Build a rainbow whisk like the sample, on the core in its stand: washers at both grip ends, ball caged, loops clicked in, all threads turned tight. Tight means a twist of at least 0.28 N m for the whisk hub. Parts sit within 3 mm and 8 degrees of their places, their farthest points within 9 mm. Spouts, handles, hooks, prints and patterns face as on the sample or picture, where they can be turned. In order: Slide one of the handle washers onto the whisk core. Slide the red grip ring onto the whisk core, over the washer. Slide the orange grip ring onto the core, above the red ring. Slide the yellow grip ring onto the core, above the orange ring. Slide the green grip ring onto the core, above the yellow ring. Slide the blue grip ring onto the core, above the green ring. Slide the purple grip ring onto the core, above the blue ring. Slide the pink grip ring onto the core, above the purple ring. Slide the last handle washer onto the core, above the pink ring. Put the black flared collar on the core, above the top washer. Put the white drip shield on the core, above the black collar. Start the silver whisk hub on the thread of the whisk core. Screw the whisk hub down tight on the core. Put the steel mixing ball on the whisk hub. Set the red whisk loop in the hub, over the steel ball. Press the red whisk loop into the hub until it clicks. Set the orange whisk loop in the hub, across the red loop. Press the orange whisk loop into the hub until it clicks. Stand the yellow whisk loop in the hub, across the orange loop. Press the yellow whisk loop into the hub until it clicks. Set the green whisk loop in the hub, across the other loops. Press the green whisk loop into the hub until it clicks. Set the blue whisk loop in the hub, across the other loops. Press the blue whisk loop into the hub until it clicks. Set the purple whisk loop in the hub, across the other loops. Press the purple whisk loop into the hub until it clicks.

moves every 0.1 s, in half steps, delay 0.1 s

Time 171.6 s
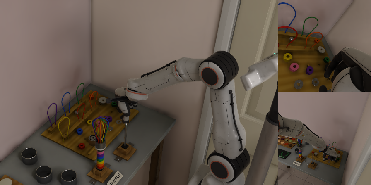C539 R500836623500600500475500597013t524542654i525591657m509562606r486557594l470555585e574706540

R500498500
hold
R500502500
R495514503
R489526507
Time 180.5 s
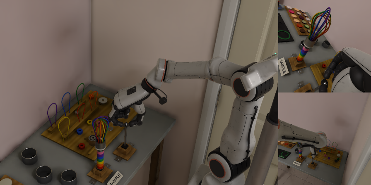C539 R504812582499600496400499493008t524545655i525587657m509562599r486557589l470556580e595702521

R502566504474500499500
R502568504474500499500
R502568504480500499500
R500566503487500500500
R501560498
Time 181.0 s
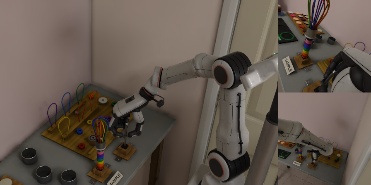C539 R504829582501597476400499493008t524545655i525587657m509562599r486557589l470556580e583704539

R501548498
R503528500
R503512500t500501500
R501504498i500499500
Rt500499500i500501500
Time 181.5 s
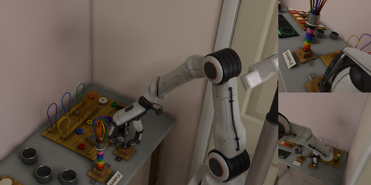C539 R504840582501596473400499493007t524546655i525586656m509562599r486557589l470556580e578707547

Rt500498500i500503500
Rt500497500i499504501
Rt500496500i499504501
Rt500498500i499504500m500500501r500500501l500500501
Ri500502500m500500503r500500503l500500502
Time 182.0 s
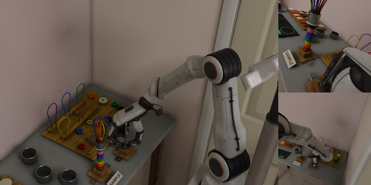C539 R504840582501596474400499493012t524543655i525589657m509562599r486557589l470556580e578707547

hold
Rm500500503r500500503l501500502
R500498500m500500503l501500502
Rr500500502
Rm500500502
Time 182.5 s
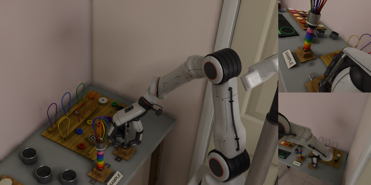C539 R504840582501596474400499493014t524542655i525591657m509562604r486557593l470556584e578707547

hold
hold
R501484498
R501464498
R501434498504500501500
R501410498510500501500
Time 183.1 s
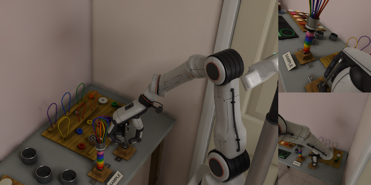C539 R504835582501597474400499493014t524542655i525591657m509562605r486557594l470556584e579706545

R503394497518500500500
R501388496524500500500
R500390494524500500500
R501402496523500498500
R500426497517500499500
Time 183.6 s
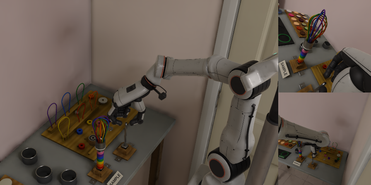C539 R504807582500600493400499493014t524542655i525591657m509562605r486557594l470556584e594702523

R501454498510500501500
R500478500
hold
hold
hold
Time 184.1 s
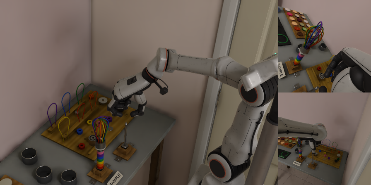C539 R504799582500600500400500493014t524542655i525591657m509562605r486557594l470556584e600702515

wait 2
Rt500499501i500502502m500500501
Rt500492510i499513514m499501517
Rt500474521i500532521m498515545
Rt501455520i506543517m498555565
Rt498457510i506536506m498580552
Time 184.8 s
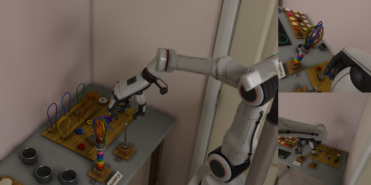C539 R504799582500600499400500493047t524524672i524616676m507568639r486557594l470556584e600702516

Rt497470500i506519500m502569525
Rt497486497i505509498m502532502
Ri504506498m502512499
Ri502504499
hold
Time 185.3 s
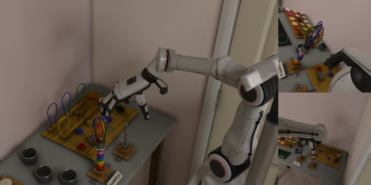C539 R504799582500600499400500493136t521485675i533648677m509647678r486557594l470556584e600702516

hold
R494498500501496498500t500511501i500490501m500494500
R487498500500492500500t500516502i500488501m500488500
R482500500500490500500t500516501i500488500m500488500
R479498500499488502500t500513500i500489500m500488500
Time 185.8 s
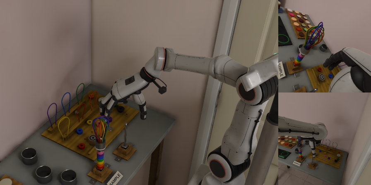C539 R502799582500600500401500489120t521497677i533637678m509640678r486557594l470556584e599702517

R477498499499486502500t500511500i500489500m500488500
R474498499499484502500t500513500i500488500m500488500
R469500500500482500500t500513500i500489500m500488500
R465500501497482500500t500510500i500489500m500488500
R463502500497480500500t500509500i500488500m500488500
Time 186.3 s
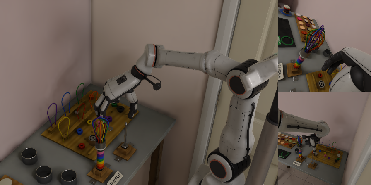C539 R494798582500600499403500474082t521517677i533619678m509621678r486557594l470556584e593702524

R463502500499478502500t500509500i500488500m500488500
R464504499499478502500t500509500i500488500m500488500
R465506501497478500500t500509500i500488500m500488500
R466508503497480500500t500509500i500488500m500488500
R466508503499480502500t500510500i500494500m500489500
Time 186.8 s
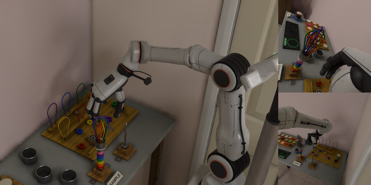C539 R484800582501600497411500455049t521530677i533600678m508602678r486557594l470556584e582703534

R467510501499480502500t500509500i500494500m500495500
R467512501499478502500t500504500m501496500
R469514500497478500500t500499500i500499500m500499500
R470516501497480500500t500504499i500497499m500496499r500500499l500500499
R469520502498480499500t500502500i500499500m500499500r500499500l500499500
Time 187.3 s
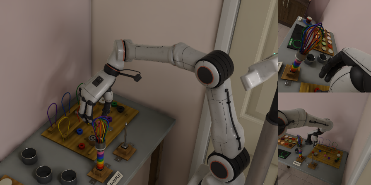C539 R475803582502600496422499438034t521538677i533593678m509593678r486557594l470556584e571708543

R471522504500478500500
R472524502499478502500r500500501
R475526502497480500500m500501500
R476532503498480499500
R476536506500478500500
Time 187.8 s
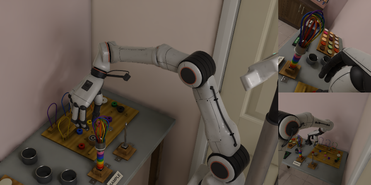C539 R466810583503600495436498423030t521540677i533592678m509592678r486557594l469555584e559715552

R479540506499478502500
R479546506499480502500
R484552507498480499500
R486558507498480499500
R491558508500482500500
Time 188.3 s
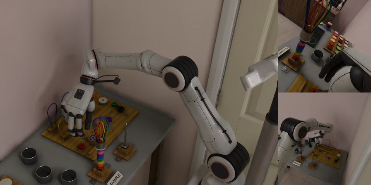C539 R461823585505600495453498412030t521540677i533592678m509592678r486557594l469555584e547726559

R494554508500484500500
R498540506500490500500
R499530504500494500500
R502520504502494501500
R502518501
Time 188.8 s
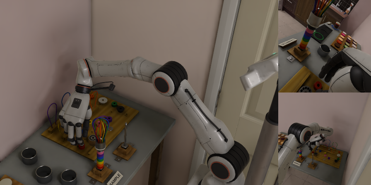C539 R459835587506600495463497407030t521540677i533592678m509592678r486557594l469555584e540735564

R502510501500498500500
hold
hold
hold
hold
R502504491
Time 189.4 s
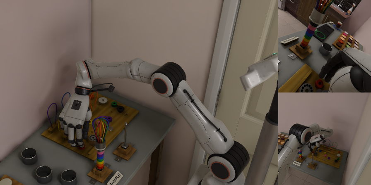C539 R459837587506600495464498407030t521540677i533592678m509592678r486557594l469555584e539737565

R502510486
R502516488
R501518496
R503516500
hold
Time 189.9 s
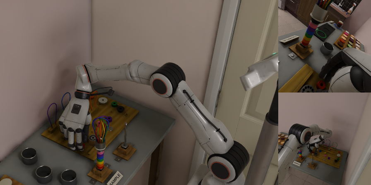C539 R459841585506600495464498407030t521540677i533592678m509592678r486557594l469555584e538737564

R503500500
Rt500504500i500496500m500497500
R501500498t500506500i500494500m500495500
Rt500506500i500494500m500495500
Rt500505500i500494500m500495500
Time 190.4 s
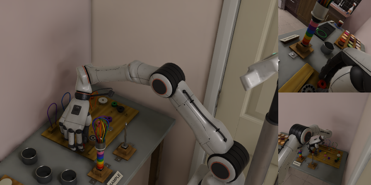C539 R459842585506600495464498407022t522545677i533587678m509589678r486557594l469555584e538737565

Rt500501500i500498500m500499500
Rt500506498i500497499m500498499r500500499
Rt501511497i499496498m500497498r500500496l501501497
Rt501514496i499494498m500495498l501501496
R503486500i499494498r500500496
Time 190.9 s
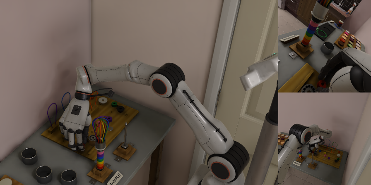C539 R459842585506600495464498407018t522547677i534585678m509587678r486557592l470556582e538737565

R503470500i499493498m500493498r500500496l501501496
R512446502502506501500r500500496
R524430502500512500500r500501496l501501497
R540418503499522502500r500501496l500501497
R554422501500528500500
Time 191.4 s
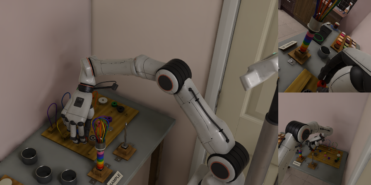C539 R462830585505600495458498409018t522547677i534585678m509587678r486557586l470557577e543731562

R566428503500532500500r499501496l500501497
R567432502498534499500
R568436503498534499500r500501497l500501497
R572440501498534499500
R577444500498534499500r500502498l500501499
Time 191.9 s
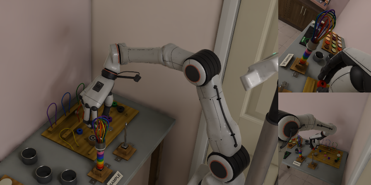C539 R479811586503600494432497427018t522547677i534585678m509587678r486558581l469559573e563713552

R578446498500532500500
R579454497501530498500
R578464495500526497500
R558480494500518497500
R538490496500512497500
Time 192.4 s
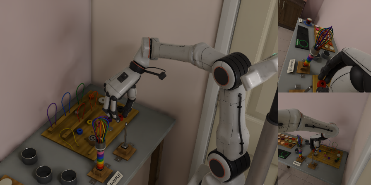C539 R500800586500600493414496449017t522547677i534585678m509587678r486560580l469560572e583704536

R517496499
hold
R500500500
hold
R503500497
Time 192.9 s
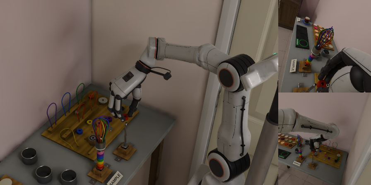C539 R503799586501600493412497452017t522547677i534585678m509587678r486560580l469560572e587703532

R506502490502500501500
R510508479504500501500
R508510481
R505512491502500501500
R503512500
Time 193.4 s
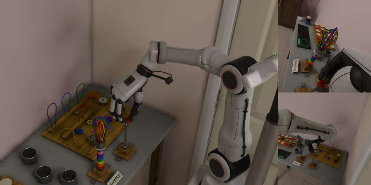C539 R504801582501600495413498452017t522547677i534585678m509587678r486560580l469560572e589702530

R502514501
R500522500
R501534498
R503560500
R503580500t502512497m499493497r499501499
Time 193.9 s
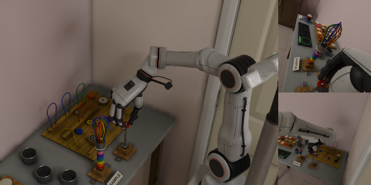C539 R504808582500600495412498452017t522547677i534585678m509587678r486560580l469560572e588703531

R500590500
R501588498
R501574498
R501556498
R501530498
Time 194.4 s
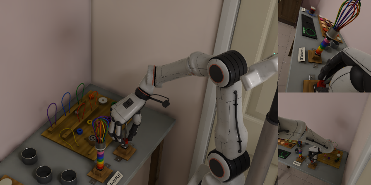C539 R504830582501600494412498452017t522547677i534585678m509586678r485561579l469560572e581705541

R503514500t501510497i499495498m500496498
R503504500t500503499i500499499m500499499
Rt500499500i500501500m500501500
Rt500499500i500501500m500501500
Rt500498500i500502500m500502500
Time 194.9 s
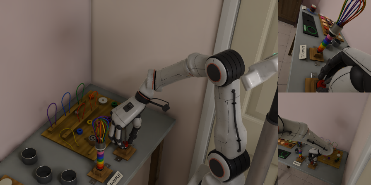C539 R505834582500600495412498452020t522545677i534586678m509587678r485561579l469560572e579706543

Rt500498500i500503500m500503500
Rt500497500i500504500m500504500
Ri500504500m500502500r500499502l500499502
R501496498t500499500r500499505l501497504
R501482498r500498505l501497508
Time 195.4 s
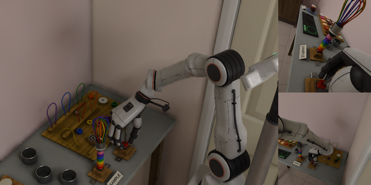C539 R505834582500600495412498452028t522542677i534590678m509591678r486560581l468559573e579706543

R501462498r500498509l501499504
R500432500503500500500r500499506l501497504
R500408500504500501500r500501505l501498504
R501392498504500501500r500500503
R501390498504500498500r500500503
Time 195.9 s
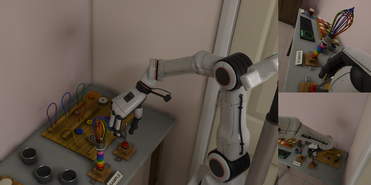C539 R504817582499600497412498452028t522542677i534591678m509591678r486558591l470554582e585703535

R500402503503502497500l501501502
R498420514501504498500r500499502
R492442546500514500500
R485462576500524500500l500500501
R481482599500532500500
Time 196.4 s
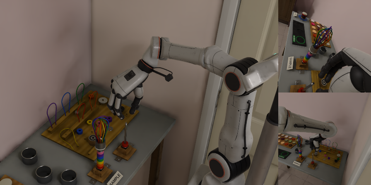C539 R503796589499600500409500459028t522542677i534591678m509591678r486557594l470555584e591702527

R477496607500536500500
R476506611502538501500
R473514609502538501500
R470520609503538503500
R467524603503538503500
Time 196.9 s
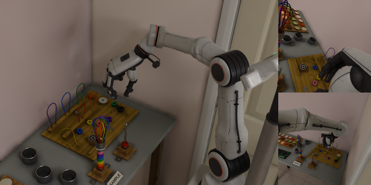C539 R496796618500600498400500491028t522542677i534591678m509591678r486557594l470555585e583705541

R465530599503538503500
R462538597505540504500
R459548591506538502500
R456556586506538502500
R452564578506538502500
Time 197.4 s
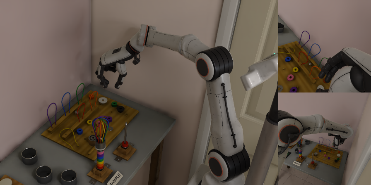C539 R485806644499600498403500526028t522542677i534591678m509591678r486557594l470555585e573712556

R450568568506536502500
R448576561506534502500
R449582554505534504500
R452578541505530504500
R457570532506524502500
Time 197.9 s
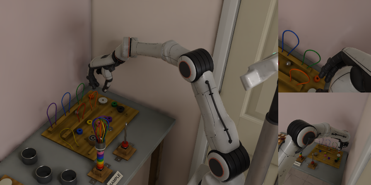C539 R472826661498600499417499556028t522542677i534591678m509591678r486557594l470555585e561723569

R466556521506518502500
R477542512504512501500
R489520504504506501500
hold
hold
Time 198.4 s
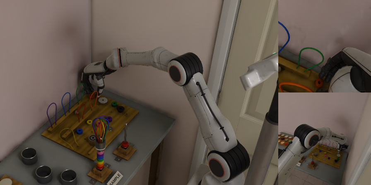C539 R465837666498600501424498565028t522542677i534591678m509591678r486557594l470555585e554731574

hold
R492504501
R485510503
R489518501
R497522500
